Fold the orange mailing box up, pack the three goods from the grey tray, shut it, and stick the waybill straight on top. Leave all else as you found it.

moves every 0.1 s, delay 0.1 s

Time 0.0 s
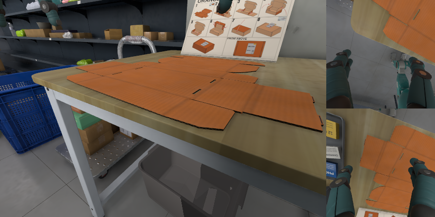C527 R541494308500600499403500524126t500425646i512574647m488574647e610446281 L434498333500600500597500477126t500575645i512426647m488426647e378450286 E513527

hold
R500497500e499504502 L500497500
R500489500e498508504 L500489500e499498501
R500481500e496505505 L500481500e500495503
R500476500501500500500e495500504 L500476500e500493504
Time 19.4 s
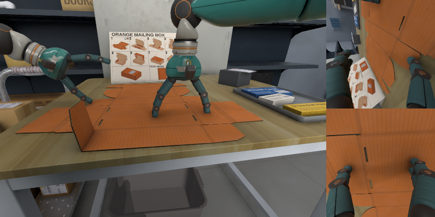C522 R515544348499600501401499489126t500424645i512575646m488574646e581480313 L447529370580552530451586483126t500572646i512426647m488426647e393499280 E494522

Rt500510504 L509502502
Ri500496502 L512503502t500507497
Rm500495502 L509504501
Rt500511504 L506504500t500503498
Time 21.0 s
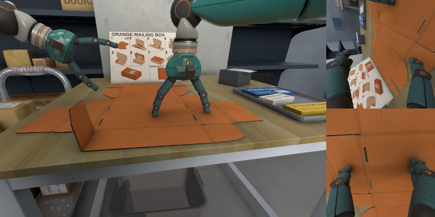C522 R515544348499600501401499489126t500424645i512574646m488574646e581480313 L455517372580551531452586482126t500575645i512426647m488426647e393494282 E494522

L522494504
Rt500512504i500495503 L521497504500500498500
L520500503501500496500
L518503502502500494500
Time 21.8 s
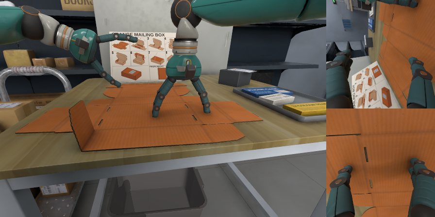C522 R515544348499600501401499489126t500425645i512574647m488574647e581480313 L472515373587538533465593487126t500575645i512426647m488426647e400503283 E494522

L507517500503500491500e508519494
Rt500512504 L505518500503500492500
L503517500502500494500
L497499500500500499500
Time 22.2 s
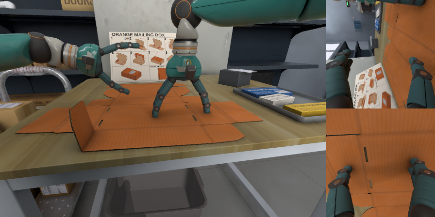C522 R515544348499600500401499489126t500425645i512574647m488574647e581480313 L475521373590526534476597491126t500575645i512426647m488426647e403509281 E494522

Rm500495502 L489477501499500504500
L481470501498500507500
L475475499497500509500
L465482493496500510500
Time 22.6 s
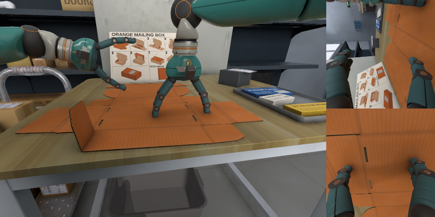C522 R515544348499600501401499489126t500425645i512574647m488574647e581480313 L470514372589531534471595490126t500575645i512426647m488426647e397502282 E494522

Rt500512505 L458489487495501511500e472473490
L458500479496504509500
L462509473498507505500
L464517469499508503500
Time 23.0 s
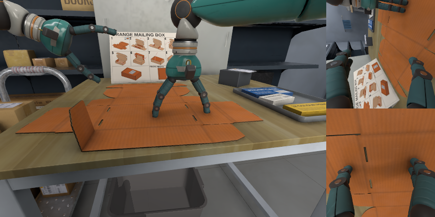C522 R515544348499600501401499489126t500425646i512574647m488574647e581480313 L455510366585544530458590486126t500575645i512426647m488426647e389495278 E494522

Rt500512504 L465519469499508503500
L466519468499509503500
L467518469499509503500e484498479
L468520470499508503500e486498482
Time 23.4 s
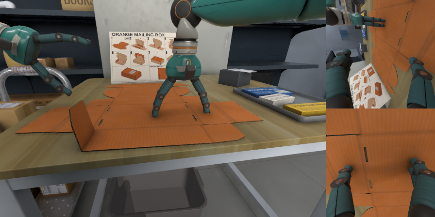C522 R515544348499600501401500489126t500425646i512574647m488574647e581480313 L438518350586549518452587491126t500575645i512426647m488426647e379496265 E494522

L472522474499507503500e490500484
Rt500511504 L482525484500505502500e496505491
L493525495e501508497
Rm500496502 L499517500
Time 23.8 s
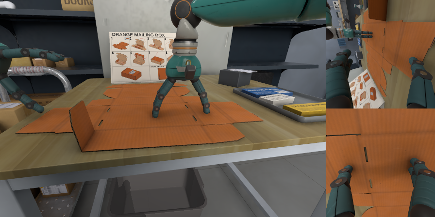C522 R515544348499600501401500489126t500425646i512574647m488574647e581480313 L428526341585551510449586495126t500575645i512426647m488426647e376497261 E494522

Lt500501500
L501506501499500500500t500504499
Rt500510503
Lt500506498
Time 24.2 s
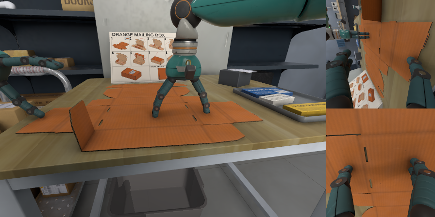C522 R515544348499600501401500489126t500425646i512574647m488574647e581480313 L428529340585552510448586495126t500571647i512426647m488426647e377498261 E494522

Lt500507497
L502503502t500508497
Ri500494503 L502491506499499499500t500509496
L504479513499497499500t500509496
L514480527500494499500t500503498
